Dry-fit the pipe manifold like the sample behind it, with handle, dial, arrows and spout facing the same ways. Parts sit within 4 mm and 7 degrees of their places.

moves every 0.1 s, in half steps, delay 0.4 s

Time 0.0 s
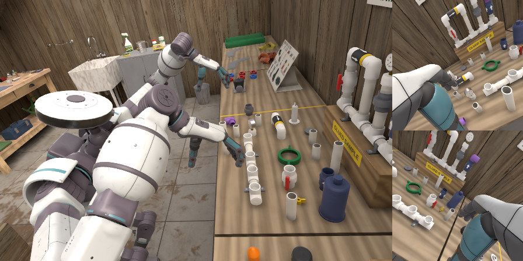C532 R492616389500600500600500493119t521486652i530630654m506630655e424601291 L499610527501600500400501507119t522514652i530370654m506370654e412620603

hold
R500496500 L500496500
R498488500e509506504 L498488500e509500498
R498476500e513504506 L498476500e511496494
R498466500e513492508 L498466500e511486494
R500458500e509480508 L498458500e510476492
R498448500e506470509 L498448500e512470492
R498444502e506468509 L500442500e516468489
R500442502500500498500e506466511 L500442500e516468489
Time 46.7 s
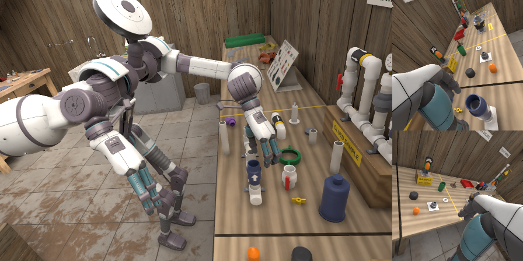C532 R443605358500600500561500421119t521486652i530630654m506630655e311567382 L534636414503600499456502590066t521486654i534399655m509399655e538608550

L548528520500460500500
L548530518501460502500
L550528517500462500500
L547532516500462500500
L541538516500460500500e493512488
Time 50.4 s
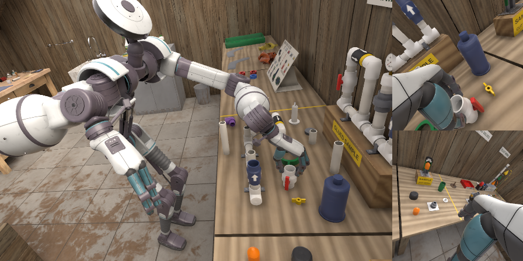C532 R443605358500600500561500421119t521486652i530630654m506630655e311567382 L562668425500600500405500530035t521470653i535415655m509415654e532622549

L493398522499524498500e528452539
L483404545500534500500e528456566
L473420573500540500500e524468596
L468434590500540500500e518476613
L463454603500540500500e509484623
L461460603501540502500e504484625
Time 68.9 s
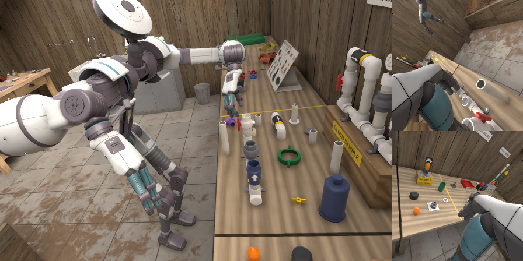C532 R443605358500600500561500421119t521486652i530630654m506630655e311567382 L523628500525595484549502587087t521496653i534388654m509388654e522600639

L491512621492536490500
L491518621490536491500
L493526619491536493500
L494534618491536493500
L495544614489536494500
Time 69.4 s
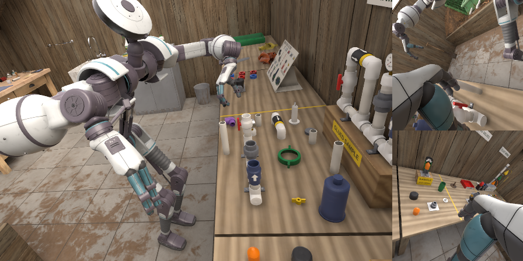C532 R443605358500600500561500421119t521486652i530630654m506630655e311567382 L521629530528591468573501568087t521496653i534388654m509388654e497589669

L495556607487536494500
L495570598487536494500
L496582589487536494500
L499596574488536496500
L500608556489534498500
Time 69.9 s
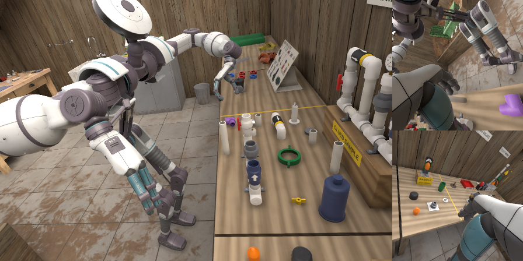C532 R443605358500600500561500421119t521486652i530630654m506630655e311567382 L519636555523585452590501544087t521496653i534388654m509388654e476575682

L501612536489534498500
L502604523490532497500
L502568510495520498500
hold
hold
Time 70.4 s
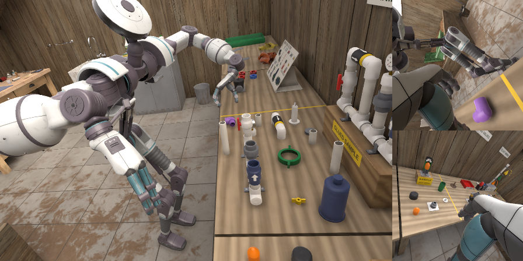C532 R443605358500600500561500421119t521486652i530630654m506630655e311567382 L518659573509577437599501515087t521496653i534388654m509388654e471572684

hold
L501528476500504500500t500497500i500503500m500502500
L503556452500508500500t500493500i500506500m500505500
L504564443i500506500m500505500e548562469
L503548454t500495500i500506500m500505500
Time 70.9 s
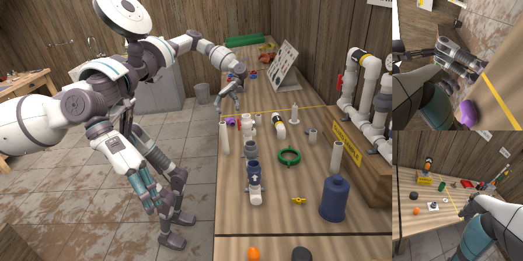C532 R443605358500600500561500421119t521486652i530630654m506630655e311566382 L518670575502574433600500503087t521496653i534388654m509388654e476579682

L501526474t500496500i500506500m500505500
L495512491500500500500t500496500i500506500m500505500
L498500501t500496500i500505500m500505500
Lt500496500i500505500m500505500
Lt500496500i500505500m500505500
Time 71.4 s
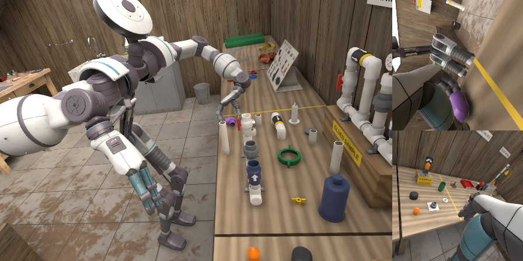C532 R444605358500600500561500421119t521486652i530630654m506630655e311567382 L519681564499574433600500499073t522489653i534396654m509394654e484590677

Lt500496500i500505500m500505500
Lt500501500i499500500m500505500
Lt500501500m500499500
Lt500493500i500503500m500501500
Lt501486499i500506500m500504499
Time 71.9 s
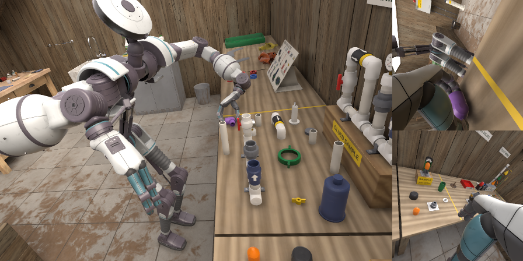C532 R443605358500600500561500421119t521486652i530630654m506630655e311567382 L518682564499574433600500499060t522483653i534404654m509402654e485591676

Lt501483498i500508499m500508498
Li499508499
L500494500t501483498i499510499m500510498
L500462500504496500500
L499424498511492500500
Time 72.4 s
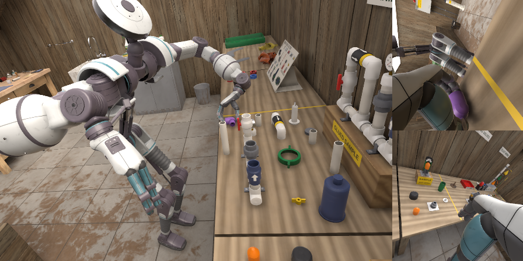C532 R443605358500600500561500421119t521486652i530630654m506630655e311567382 L518682564499574433600500499057t522481653i534405655m509403654e485591676

L498394494517484500500i500508499
L496386484522478502500
L500384472525474503500
L501388459527474504500
L503396443526474507500
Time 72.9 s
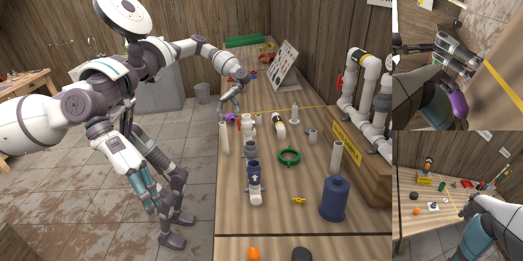C532 R443605358500600500561500421119t521486652i530630654m506630655e311567382 L518669564503579438600500505055t522481653i533407655m510404654e482585679

L504404428525474510500e561524463
L506416412525474510500e584534446
L507426403525474510500e601538424
L506438395524474512500e610540408
L507446390524474512500e610532397
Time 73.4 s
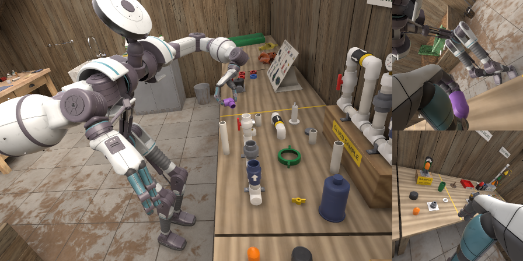C532 R443605358500600500561500421119t521486652i530630654m506630655e311567382 L518641554512591461596500528055t522481653i533407655m510404654e487584676

L508456388523474515500e608524385
L509462385523472515500e600512382
L508472383521472515500e591510375
L509474380521474515500e581502376
L509482380519474516500e569498374
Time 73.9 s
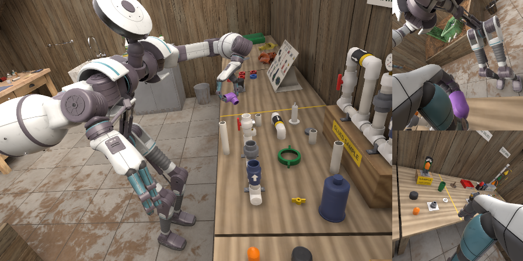C532 R443605358500600500561500421119t521486652i530630654m506630655e312567382 L520627531509598483588500547055t522481653i533407655m510404654e509592657

L509486380519474516500e560496378
L510490382518472519500e550498380
L510494382516472519500e540498383
L512494382514472520500e531496387
L512494382514474520500e526496389
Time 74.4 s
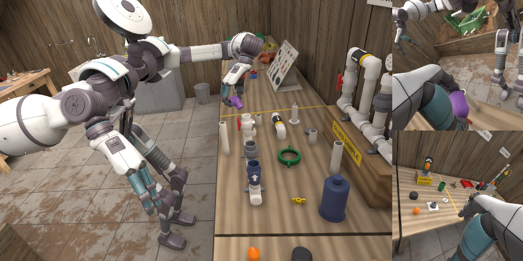C532 R443605358500600500561500421119t521486652i530630654m506630655e312567382 L521620501496600504575500566055t522481653i533407655m510404654e532593624

L513498383513474523500e518500392
L513500383513472523500e512504394
L513496383511472524500e506502401
L513498385511472524500e502504400
L513498385509472524500e497506405
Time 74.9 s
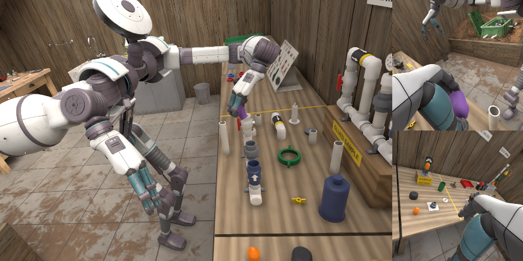C532 R443605358500600500561500421119t521486652i530630654m506630655e312567382 L522618472476596517557500582055t522481653i533407655m510404654e542592593

L513498385508474525500e492508409
L513500385505472524500e489512410
L514500387505472524500e486512413
L513502390504472526500e482514415
L512506394504474526500e478518421
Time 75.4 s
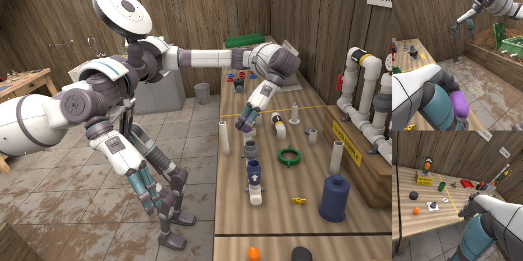C532 R443605358500600500561500421119t521486652i530630654m506630655e312567382 L524616442451585519536500593055t522481653i533407655m510404654e543592566

L510522417502478521500e480524443
L509540445499482515500
L507532478
L505514496
Lt502482498m498509499
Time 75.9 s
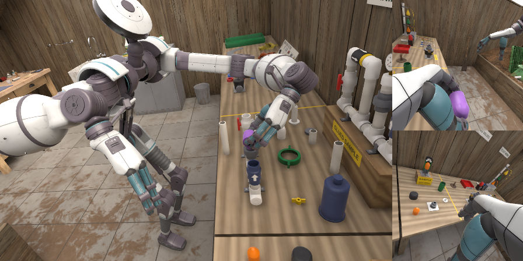C532 R443606358500600500561500421119t521486652i530630654m506630655e312567382 L525617411429570510513500599055t522481653i533407655m510404654e538596539

L501502502500498500500
L500502500500498500500
hold
L503504501
L502518499
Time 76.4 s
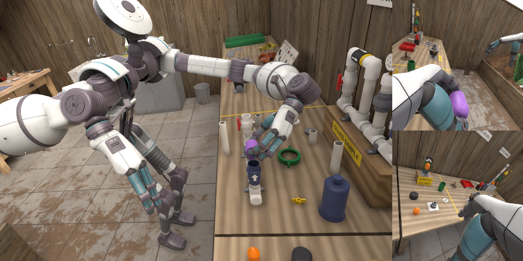C532 R443605358500600500561500421119t521486652i530630654m506630655e312567382 L526620408426567506509501600055t522481653i533407655m509404655e537599537

L503536497503500501500
L500538496
L501526497
L500516500
L501512502
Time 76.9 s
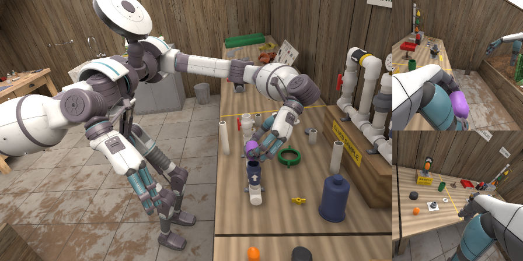C532 R443605358500600500561500421119t521486652i530630654m506630655e311567382 L526623408426567505508501600056t522481653i533407655m509405655e537600538

L501512502
L500510500
L500508500
hold
hold
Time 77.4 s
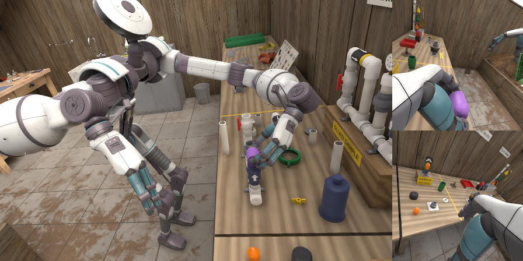C532 R443605358500600500561500421119t521486652i530630654m506630655e311567382 L526629407426567506508500600056t522481653i533407655m509405655e535603537

hold
L500510500
L500518500e500500496
L499524498
L502516499
L500512500
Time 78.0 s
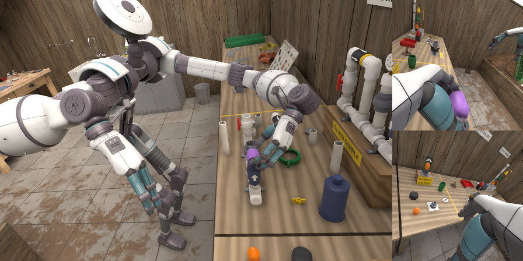C532 R443605358500600500561500421119t521486652i530630654m506630655e311567382 L526630407426567506508500600056t522481653i533407655m509405655e535604537

hold
Lt499482498m500508498
hold
Lt499487498i500506499m500506498
L500502500t499496500i500502500m500502500
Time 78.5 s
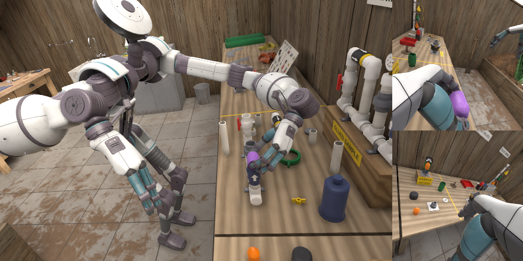C532 R443605358500600500561500421119t521486652i530630654m506630655e311567382 L526634407426567506508500600055t524481654i533407655m509405655e535605536

L500500500t500501500i500499500m499500500
L500498500m499499500
Li500499500
L500496500t500501500i500499500m500499500
L502492499t500503500i500497500m500497500
L518480497t499506500i500491500m500493500
L535464497499502498500t499508500i500490500m500491500
L540438499500502494500t498506500i500491500m500492500
L531424509500504489500e512442498
L505434545499506481500e525450548
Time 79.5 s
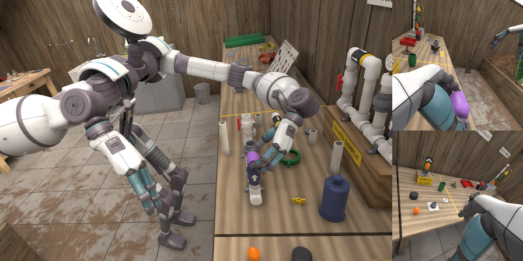C532 R443605358500600500561500421119t521486652i530630654m506630655e311567382 L527633407426567506508500600061t524485654i533404655m508402655e535605536

L476460582497508475500e534470598
L458484607496508474500e534486626
L456496612496508474500e526488627
L455504610496508474500e518488624
L454504608496508474500
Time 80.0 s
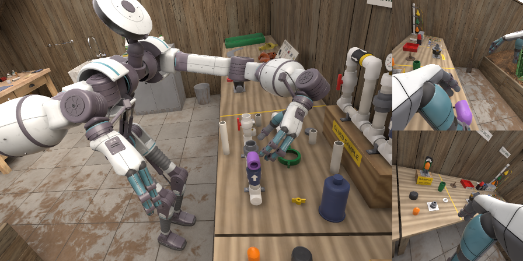C532 R443606357500600500561500421119t521486652i530630654m506630655e311567382 L534619410431572508511499599080t522492654i533392655m509392655e537594537

L452508609496508474500
L452504609496510474500
L455506610494510474500e492482612
L455506610494510474500
L455506610494508474500
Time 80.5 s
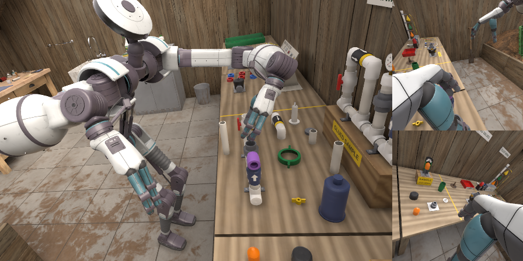C532 R443605358500600500561500421119t521486652i530630654m506630655e311567382 L524619437452587508517500599080t522492654i533392655m509392655e544591569

L453510611494508474500
L455512610494508474500e470488610
L455520605494510474500e465490608
L461542588495510476500e465502591
L469560568494508479500
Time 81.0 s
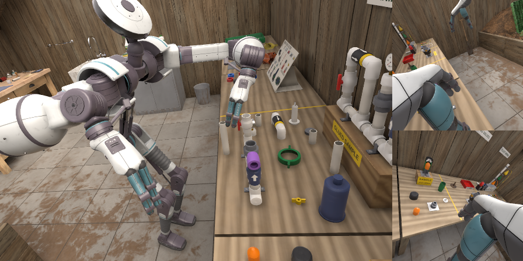C532 R443605358500600500561500421119t521486652i530630654m506630655e311566382 L514620465475597506524500597080t522492654i533392655m509392655e542587598

L482548537497504486500
hold
hold
L501500497
L500506500m501502500
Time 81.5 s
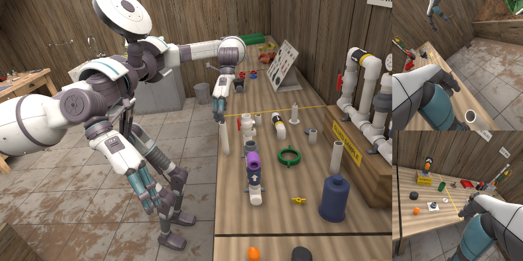C532 R443605358500600500561500421119t521486652i530630654m506630655e311567382 L504629489498600501531500595080t522492654i533392655m509392655e533587624

L501538502t500496500i500504500m501505500
L503570503t500492500i500507500m500509500
L503582501t500490500i500510500m500510500
L502566499t500490500i500511500m500511500e493528503
L500538500t500491500i500511500m500511500e496512501
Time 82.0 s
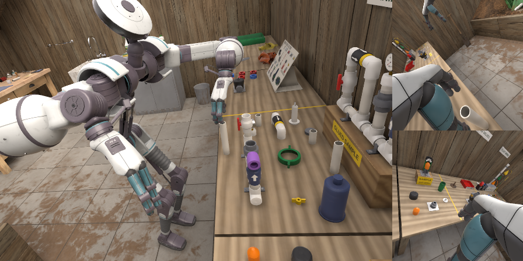C532 R443605358500600500561500421119t521486652i530630654m506630655e311567382 L504631490500600500532500595080t522492654i533392655m509392655e532588626

L498514501t500491500i500511500m500511500
Lt500491499i500510499m500510499
Lt500490499i500510499m500510499
Lt500489500i500506500m500506500
Lt499490500i500504500m500505500
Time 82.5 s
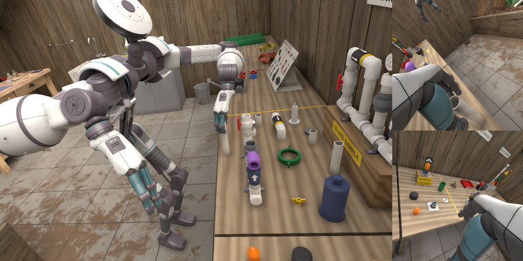C532 R443605358500600500561500421119t521486652i530630654m506630655e311567382 L505647491500600500532500595052t522479654i533407655m509408655e530595627

Lt500501500i500499500m500501500
Lt500497498i500503499m500504498
Lt501490497i499506498m499507497
Lt501484496i499508498m499508497
hold
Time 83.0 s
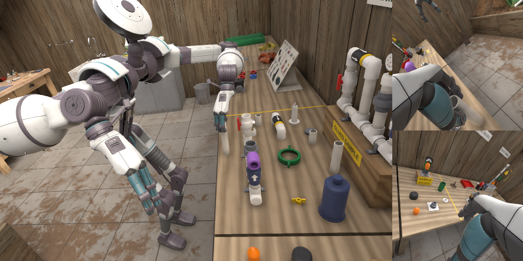C532 R443605358500600500561500421119t521486652i530630654m506630655e311567382 L504647491500600500531500595027t522467654i534419655m509420655e530596627

Lm500508497
Li499507498
hold
Lt501485496
hold
hold
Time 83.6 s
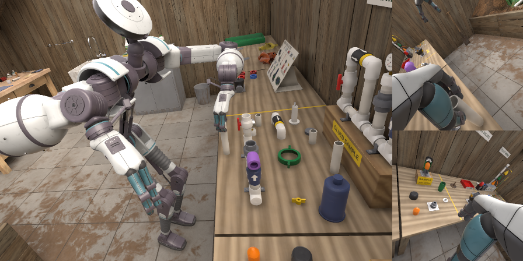C532 R443605358500600500561500421119t521486652i530630654m506630655e311567382 L504647491500600500531500595025t522466653i534420654m509422654e530596627

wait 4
L500464500
L503428497500496500500
L511404485500490500500
L523408472501486502500e521452472
L543422451501486502500e527456453
L558440434500486500500e530468439
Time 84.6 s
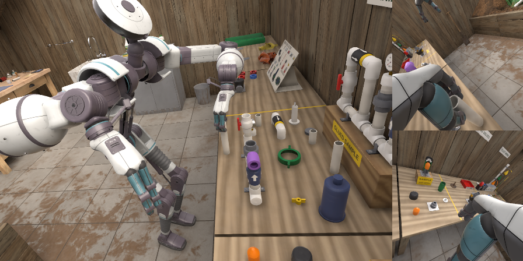C532 R443605358500600500561500421119t521486652i530630654m506630655e311567382 L504643491500600500531500595025t522466653i534420654m509422654e531593627

L566456423500484500500e530480428
L568466420500484500500e529484426
L569470419500484500500e526482423
L565478423500486500500e522486429
L550500440497488499500e513498450
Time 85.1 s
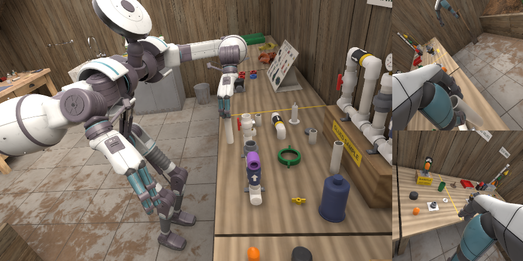C532 R443605358500600500561500421119t521486652i530630654m506630655e311567382 L512624482499600500521500598025t522466653i534420654m509422654e536585618

L532524462497490499500
L517526483
hold
L501502502
hold
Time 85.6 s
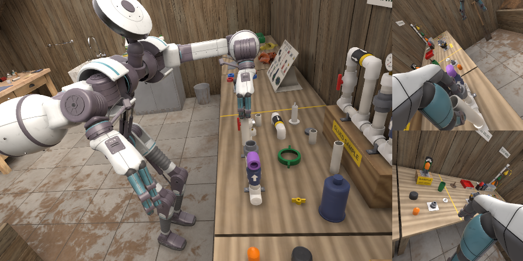C532 R443605358500600500561500421119t521486652i530630654m506630655e311567382 L528618462498600501509499600025t522466653i534420654m509422654e542581600

hold
hold
L500518500
L500536500
L500538500502500499500
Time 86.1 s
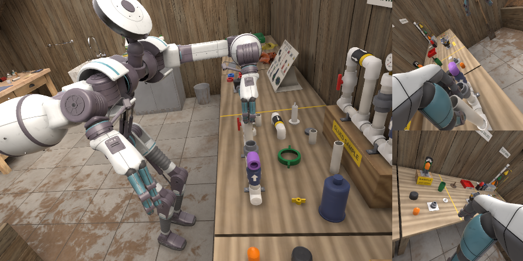C532 R443605358500600500561500421119t521486652i530630654m506630655e311567382 L530621460499600500506500600025t522466653i534420654m509422654e542583599

L502524499
L499514498
L498512501
L498512501
L500512500
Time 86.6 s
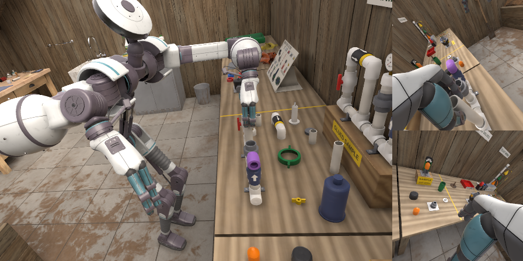C532 R443605358500600500561500421119t521486652i530630654m506630655e311567382 L530627460499600500506500600025t522466653i534420654m509422654e542586599

hold
hold
hold
hold
L500510500
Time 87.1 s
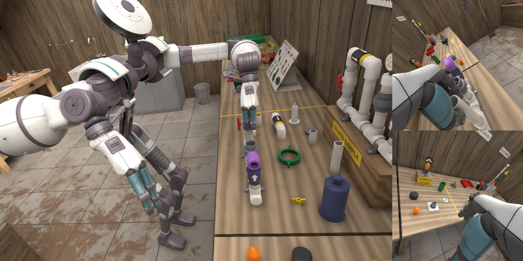C532 R443605358500600500561500421119t521486652i530630654m506630655e311567382 L530630460499600501506500600025t522466653i534420654m509422654e541588599

L500518500
L501522502
L500516500e500502504
L500512500
hold
hold
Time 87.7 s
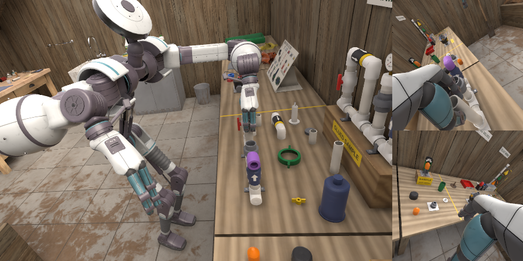C532 R443605358500600500561500421119t521486652i530630654m506630655e311567382 L530633460499600501506499600025t522466653i534420654m509422654e541589599

hold
L500502500t500489497i499505499m500506498
L500500500t500496500i500502500m500502500
L500498500t500501500i500499500m500499500
hold
L500498500i500499500m500499500
L500494500t500500499i500499500m500499500
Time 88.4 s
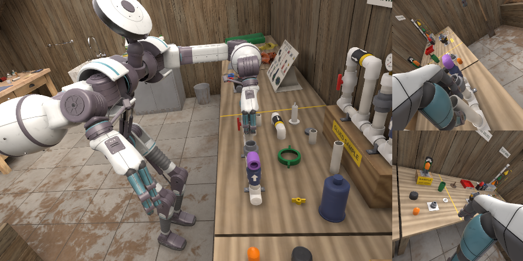C532 R443605358500600500561500421119t521486652i530630654m506630655e311567382 L530634460499600500506500600025t522466653i534420654m509422654e541589599

L500472500t500502500i500497500m500497500
L503450501t500507500i500492500m500491500
L512434504500496500500t500510500i500490500m500488500
L527440509500490500500t500510500i500490500m500488500e501466508
L557476519500484500500t500505500e496480523
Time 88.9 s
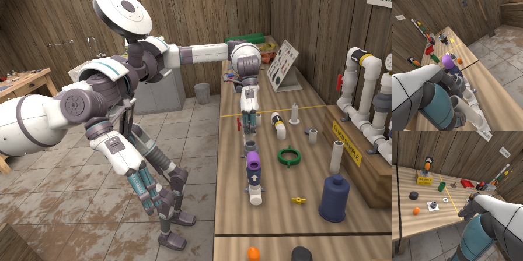C532 R443605358500600500561500421119t521486652i530630654m506630655e311567382 L530634460499600501506499600029t522468653i534418654m509420654e541589599

L583518530500478500500e492502533
L597546535500474500500i500499500e489518539
L600550536500472500500e490518534
L597548535500472500500
L595546534499474498500
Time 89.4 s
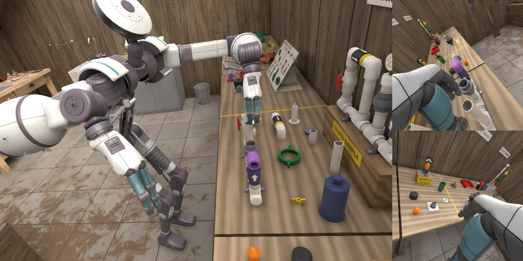C532 R443605358500600500561500421119t521486652i530630654m506630655e311566382 L536621462499600500500500600054t521479653i534406654m509405654e542582600

L597546533501474497500
L597548533501474497500
L597548533499474498500e494512511
L597548535499474498500e495510508
L597546535501472497500e497512503
